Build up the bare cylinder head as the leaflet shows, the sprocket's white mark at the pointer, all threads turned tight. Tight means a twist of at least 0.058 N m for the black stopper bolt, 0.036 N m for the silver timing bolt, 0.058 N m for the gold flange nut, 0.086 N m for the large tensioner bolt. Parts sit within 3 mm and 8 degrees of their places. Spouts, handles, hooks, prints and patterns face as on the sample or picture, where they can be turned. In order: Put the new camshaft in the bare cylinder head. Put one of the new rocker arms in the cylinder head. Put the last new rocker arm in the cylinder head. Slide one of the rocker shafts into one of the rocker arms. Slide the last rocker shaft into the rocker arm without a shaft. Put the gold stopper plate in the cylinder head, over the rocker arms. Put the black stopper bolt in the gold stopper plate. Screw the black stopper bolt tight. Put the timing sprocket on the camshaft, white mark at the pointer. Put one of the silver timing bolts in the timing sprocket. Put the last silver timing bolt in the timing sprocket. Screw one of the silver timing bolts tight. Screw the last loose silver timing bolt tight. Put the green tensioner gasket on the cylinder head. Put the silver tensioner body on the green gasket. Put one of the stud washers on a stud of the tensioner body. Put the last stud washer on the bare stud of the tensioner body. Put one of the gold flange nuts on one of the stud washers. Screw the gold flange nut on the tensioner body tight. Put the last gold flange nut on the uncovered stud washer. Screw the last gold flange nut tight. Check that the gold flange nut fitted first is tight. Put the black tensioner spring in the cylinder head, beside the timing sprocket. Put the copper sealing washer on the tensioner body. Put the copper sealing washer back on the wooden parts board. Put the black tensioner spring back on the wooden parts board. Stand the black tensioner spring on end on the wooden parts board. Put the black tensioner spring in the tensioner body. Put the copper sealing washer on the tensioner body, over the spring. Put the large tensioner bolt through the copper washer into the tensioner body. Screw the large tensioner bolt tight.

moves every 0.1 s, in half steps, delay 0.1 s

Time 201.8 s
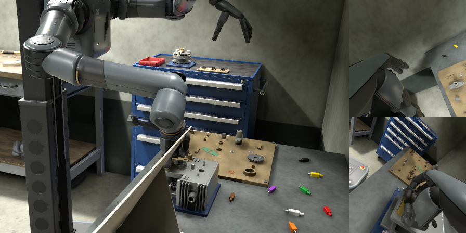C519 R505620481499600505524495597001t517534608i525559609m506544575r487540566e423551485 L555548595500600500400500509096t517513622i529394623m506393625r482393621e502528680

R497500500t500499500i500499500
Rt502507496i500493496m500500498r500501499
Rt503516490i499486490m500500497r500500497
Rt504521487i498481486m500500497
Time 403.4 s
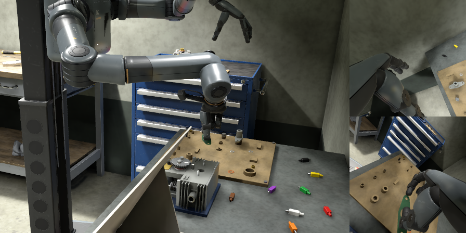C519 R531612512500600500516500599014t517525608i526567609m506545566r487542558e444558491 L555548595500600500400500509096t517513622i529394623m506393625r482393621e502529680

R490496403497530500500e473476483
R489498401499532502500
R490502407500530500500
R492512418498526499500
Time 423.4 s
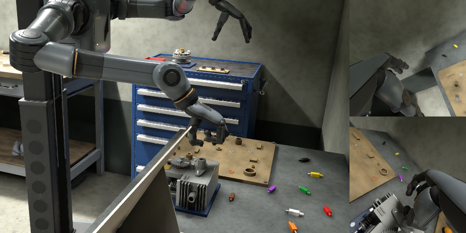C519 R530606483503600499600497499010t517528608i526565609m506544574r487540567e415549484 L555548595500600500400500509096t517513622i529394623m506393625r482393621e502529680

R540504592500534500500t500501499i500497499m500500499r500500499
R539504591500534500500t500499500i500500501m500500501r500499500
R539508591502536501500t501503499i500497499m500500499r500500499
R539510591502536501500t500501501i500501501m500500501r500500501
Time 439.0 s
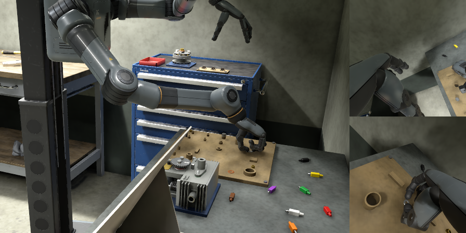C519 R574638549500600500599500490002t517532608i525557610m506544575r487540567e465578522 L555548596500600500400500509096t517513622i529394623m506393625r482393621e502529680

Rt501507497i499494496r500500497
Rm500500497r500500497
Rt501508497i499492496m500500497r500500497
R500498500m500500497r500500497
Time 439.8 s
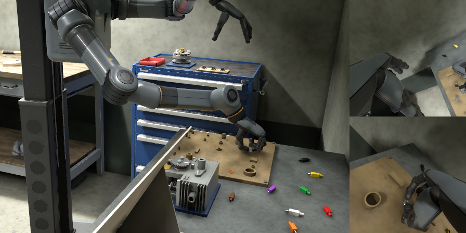C519 R574638549500600500599500489002t517532607i525557609m506544568r487540560e465578521 L555548595500600500400500509096t517513622i529394623m506393625r482393621e502529680

R500484500
R500492500
Rm500501498r500501499
hold
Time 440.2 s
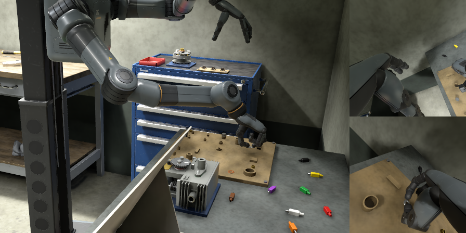C519 R574635549500600500599500490002t517532607i525557609m506544565r487541557e465577520 L555548595500600500400500509096t517513622i529394623m506393625r482393621e502529680

hold
R500486497
R496472492
R488450482500502500500
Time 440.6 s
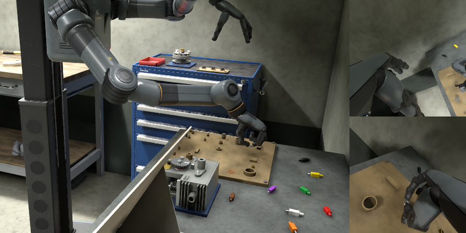C519 R574632548500600500599500490002t517532607i525557609m506545564r487542557e465577520 L555548596500600500400500509096t517513622i529394623m506393625r482393621e502529680

R479434468
R470430449500504500500
R459438437
R454450426500504503500
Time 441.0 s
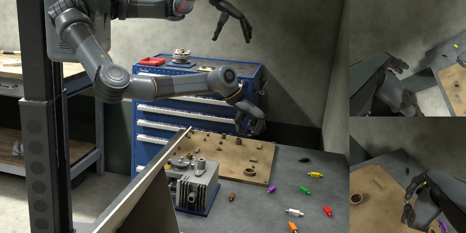C519 R569619540501600500599499487002t517532607i525557609m506545564r487542557e460574512 L555548596500600500400500509096t517513622i529394623m506393625r482393621e502529680

R452460419500504503500e448474441
R448470414502504501500e441472441
R445476415500504500500e438474449
R445482415500506500500e436472455
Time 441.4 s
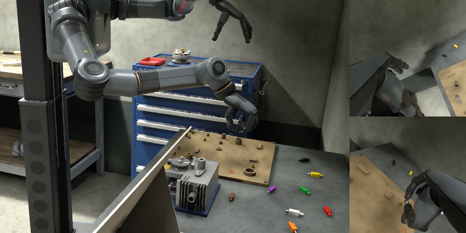C519 R558611522500600500599500484002t517532607i525557609m506545564r487542557e449569500 L555549595500600500400500509096t517513622i529394623m506393625r482393621e502529680

R448486414
R447488411500504503500
R447490411499504502500
R446494410500504500500
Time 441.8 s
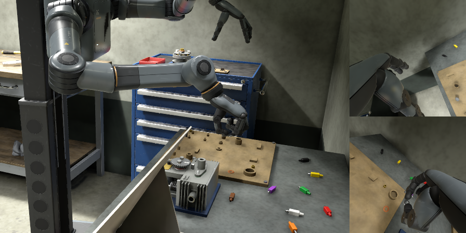C519 R546608504500600500598500481002t517532607i525557609m506545564r487542557e435563491 L555548595500600500400500509096t517513622i529394623m506393625r482393621e502529680

R445496412500504500500
R446496410499504502500
R445498412499504502500
R446506413500506500500
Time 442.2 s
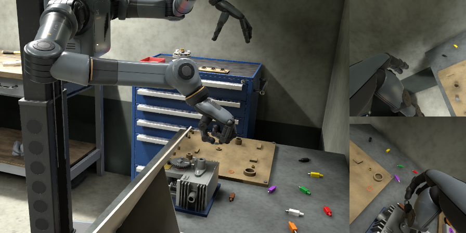C519 R535607485500600500598500478002t517532607i525557609m506545564r487542557e422555485 L555548595500600500400500509096t517513622i529394623m506393625r482393621e502529680

R450516418
R459528430500504500500
R468536445499504502500
R482534470
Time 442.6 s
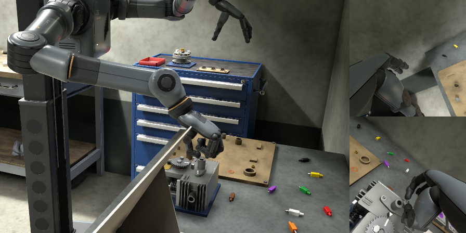C519 R525612468500600500597500475002t517532607i525557609m506545564r487542557e413549484 L555548595500600500400500509096t517513622i529394623m506393625r482393621e502529680

R493524490
R498510499500500500500
hold
R500500500
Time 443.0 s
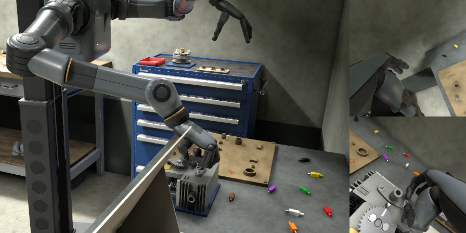C519 R523616466500600500597500475002t517532607i525557609m506545564r487542557e412551484 L555548596500600500400500509096t517513622i529394623m506393625r482393621e502529680

hold
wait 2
R499502502
R499504502
R498504499
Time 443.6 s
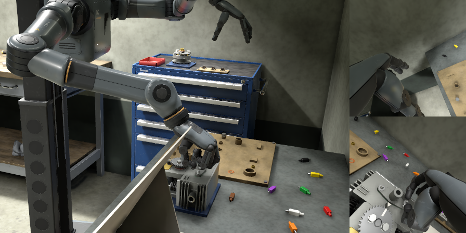C519 R523616466500600500597500475002t517532607i525557609m506545564r487542557e412551485 L555548595500600500400500509096t517513622i529394623m506393625r482393621e502529680

hold
R500504500
hold
R501502498
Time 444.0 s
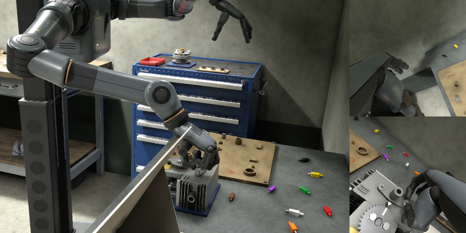C519 R523617466500600500597501475002t517532607i525557609m506545564r487542557e412552485 L555548595500600500400500509096t517513622i529394623m506393625r482393621e502529680

R501502498500502500500t503508497r500501500
R501502498
R501502498
R500504500
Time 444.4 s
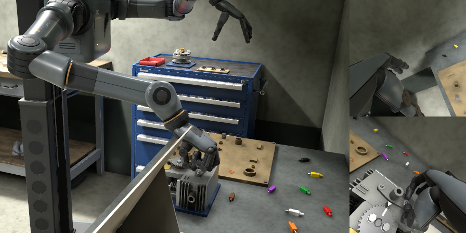C519 R523618465500600501597501474002t518532608i525557609m506545564r486543557e412552485 L555548595500600500400500509096t517513622i529394623m506393625r482393621e502529680

hold
R500504500
R500506500
R499506502
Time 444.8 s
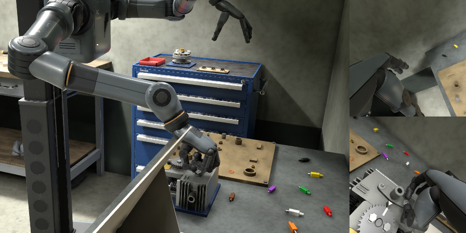C519 R523619465500600500597501474002t518532608i525557609m506545564r486543557e412553485 L555548595500600500400500509096t517513622i529394623m506393625r482393621e502529680

R499504502
hold
hold
Rt501504498i500496498
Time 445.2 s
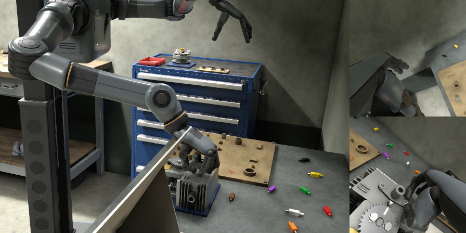C519 R523619465500600500597500474002t518532608i525557609m506545564r486543557e412553485 L555548595500600500400500509096t517513622i529394623m506393625r482393621e502529680

Rt500499500i500499500
Ri500501500
Rt500498500i500502500
Rt500497500i500503500
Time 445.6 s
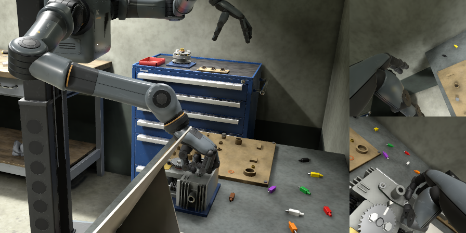C519 R523619465500600500597501474003t518531608i525557609m506545564r486543557e412553485 L555548595500600500400500509096t517513622i529394623m506393625r482393621e502529680

Rt500496500i500505500m500500501
Rt500496500i501506500m500499505r500498504
Rt500498500m500499507r500499505
Rm500499507r500499505
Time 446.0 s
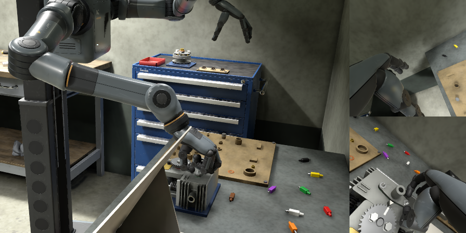C519 R523619465500600500597501474010t518527608i525563609m506544567r487542559e412553485 L555548595500600500400500509096t517513622i529394623m506393625r482393621e502529680

Rt500501500i500501500m500500506r500499505
R500496500r500499505
R500488500
R500480500m500500501
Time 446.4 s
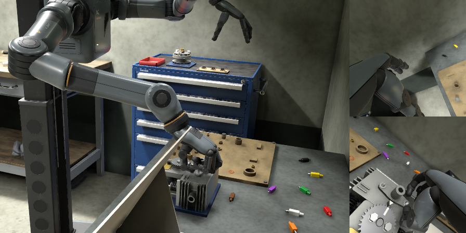C519 R523619465500600500597501474010t518528608i526565609m506544574r487540565e412553485 L555548595500600500400500509096t517513622i529394623m506393625r482393621e502529680

R500474500
R500478500
R499488502
hold
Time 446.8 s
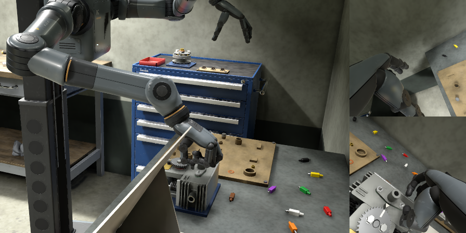C519 R523614465500600500597500474010t518528608i526565609m506543575r487541566e412551484 L555548595500600500400500509096t517513622i529394623m506393625r482393621e502529680

R500500500
hold
R500496503
R499486504500498500500
R500470514500496500500t500501500i500499500
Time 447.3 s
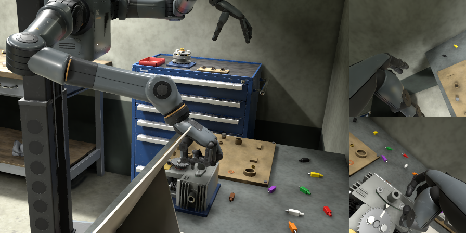C519 R523614466500600501597500474010t518528608i526565609m506543575r487541566e412550484 L555548595500600500400500509096t517513622i529394623m506393625r482393621e502529680

R499454533500492500500t500504499i500496499m500500499r500500499e493466493
R500450559500490500500t500501500i500499500m500500501r500500501
R499460580500488500500t500504499i500497499m500500499r500500499
R499474595500486500500t500499500i500501500m500500501r500500501
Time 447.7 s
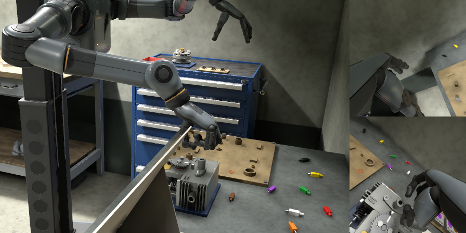C519 R523605475500600500598500480006t518530607i525562609m506543575r487541566e410545483 L555548595500600500400500509096t517513622i529394623m506393625r482393621e502529680

R500488600502486501500t500499500
R502496602502486501500
R502500602500486500500
R499504605500486500500
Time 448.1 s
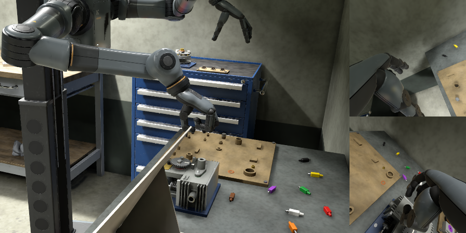C519 R523602496499600500599501490007t518529607i525563609m506543575r487541567e410545483 L555548595500600500400500509096t517513622i529394623m506393625r482393621e502529680

R499502605500486500500
R499502602502486501500
R500504600502486501500
R500506600501486498500
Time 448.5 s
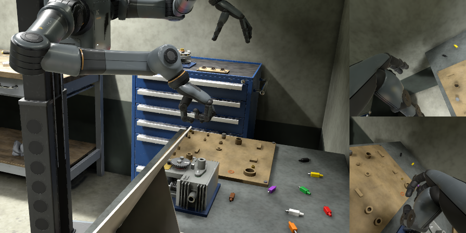C519 R523603518499600500600501500007t518529607i525563609m506543575r487541567e414550484 L555548596500600500400500509096t517513622i529394623m506393625r482393621e502529680

R500506600501486498500
R499508602500486500500
R500512600500488500500
R501514603502486501500
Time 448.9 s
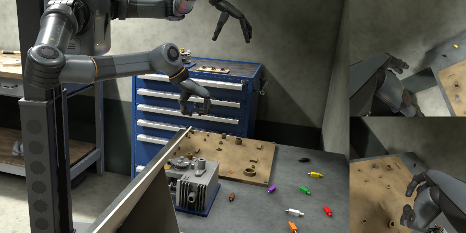C519 R524605540500600500599500510007t518529607i525563609m506543575r487541567e422558487 L555548595500600500400500509096t517513622i529394623m506393625r482393621e502529680

R502516602502486501500
R501520599500486500500
R500524598501486498500e547542538
R500530598501486498500e544540541
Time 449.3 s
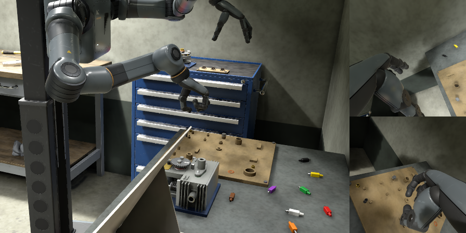C519 R524609561499600500598501520007t518529607i525563609m506543575r487541567e433569494 L555548595500600500400500509096t517513622i529394623m506393625r482393621e502529680

R499538595500486500500e544540546
R499548588500486500500
R501558579501486498500
R500568566501488498500
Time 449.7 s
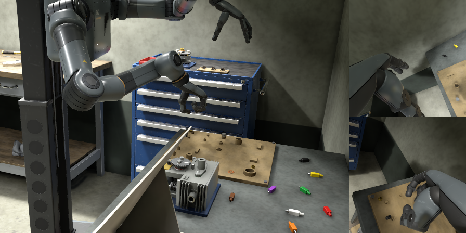C519 R524618581500600499595501530007t518529607i525563609m506543575r487541567e442578503 L555548596500600500400500509096t517513622i529394623m506393625r482393621e502529680

R498572548500490500500
R498564530502492501500
R498544513503494500500
R500522503
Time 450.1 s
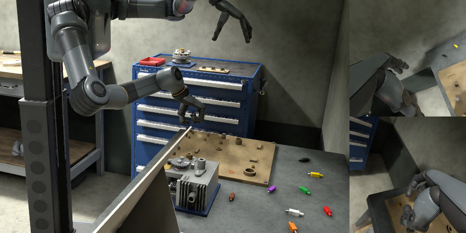C519 R524631591499600500593501537007t518529607i525563609m506543575r487541567e444584511 L555548596500600500400500509096t517513622i529394623m506393625r482393621e502529680

R500508500
R500500500
hold
hold
R500504500500502500500
